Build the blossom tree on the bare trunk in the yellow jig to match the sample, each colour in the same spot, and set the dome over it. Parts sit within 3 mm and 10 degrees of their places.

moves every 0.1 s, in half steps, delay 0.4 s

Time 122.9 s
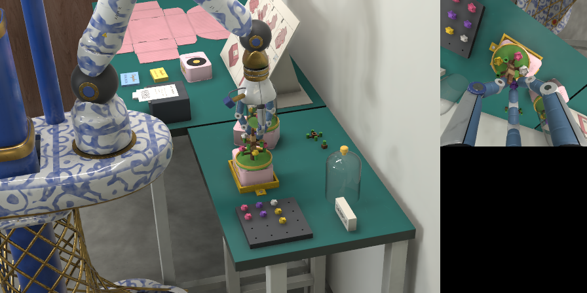C532 R509728637500600500479500598016t500484647i514508647m486508647e447613637

hold
hold
R500480500
R499462498
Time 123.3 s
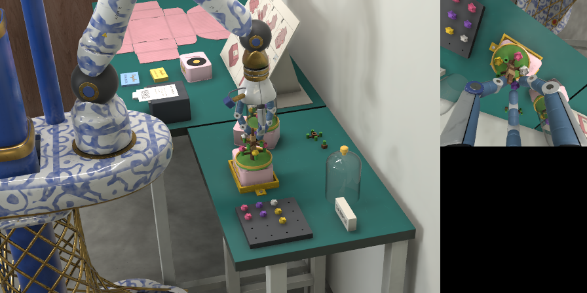C532 R509728637500600500479500598022t500481647i516509647m483510647e447613637

R501452493500504500500
R504456485500508500500
R509470467501518502500
R510486451501526502500
R513510439500532500500
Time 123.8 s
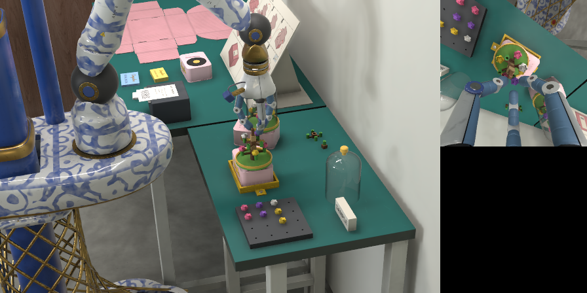C532 R509723637500600500479500598022t500481647i516510647m483510647e444612637

R513532434500536500500
R514550431498538501500
R516562431498538501500
R515568429499538498500
